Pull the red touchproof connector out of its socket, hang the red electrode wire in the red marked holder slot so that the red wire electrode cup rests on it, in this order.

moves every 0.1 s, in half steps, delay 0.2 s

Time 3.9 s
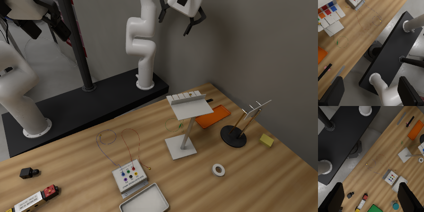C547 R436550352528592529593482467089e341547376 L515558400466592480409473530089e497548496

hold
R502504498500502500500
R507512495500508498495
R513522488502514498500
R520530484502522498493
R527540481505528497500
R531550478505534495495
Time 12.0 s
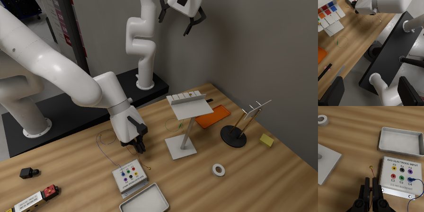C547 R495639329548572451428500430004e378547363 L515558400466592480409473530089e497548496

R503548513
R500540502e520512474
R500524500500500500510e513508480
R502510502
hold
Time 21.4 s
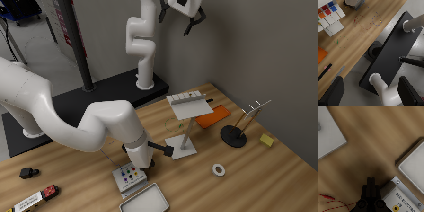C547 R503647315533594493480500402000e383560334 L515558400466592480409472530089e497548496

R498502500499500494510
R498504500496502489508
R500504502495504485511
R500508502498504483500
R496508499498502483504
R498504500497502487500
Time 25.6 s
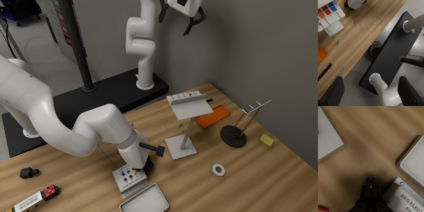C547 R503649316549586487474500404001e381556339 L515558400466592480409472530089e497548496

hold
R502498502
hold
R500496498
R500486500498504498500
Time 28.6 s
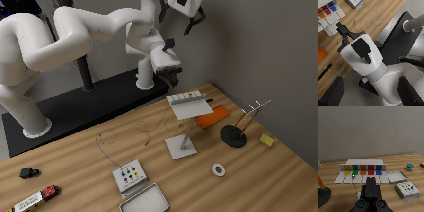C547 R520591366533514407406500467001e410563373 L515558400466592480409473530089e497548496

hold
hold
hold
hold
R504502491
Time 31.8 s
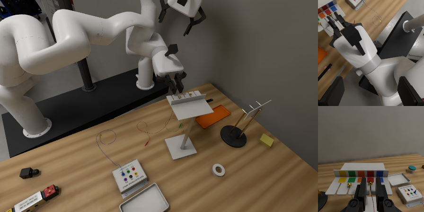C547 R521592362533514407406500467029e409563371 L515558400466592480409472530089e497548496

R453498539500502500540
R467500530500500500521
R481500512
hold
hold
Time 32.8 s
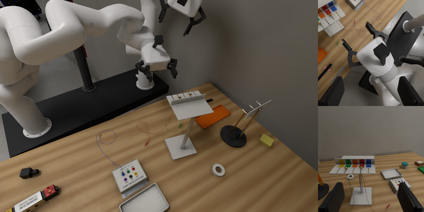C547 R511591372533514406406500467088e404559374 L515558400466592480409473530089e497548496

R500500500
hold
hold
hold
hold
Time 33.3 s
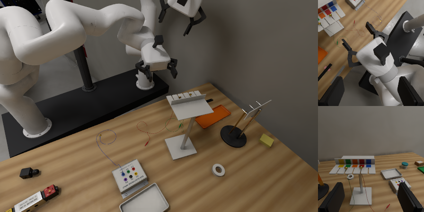C547 R511591372532514406406500467088e404559374 L515558400466592480409473530089e497548496

hold
hold
hold
hold
hold
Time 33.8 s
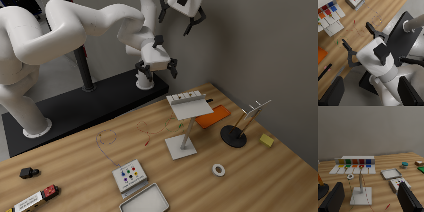C547 R511591372532514406406500467088e404559374 L515558400466592480409473530089e497548496

done
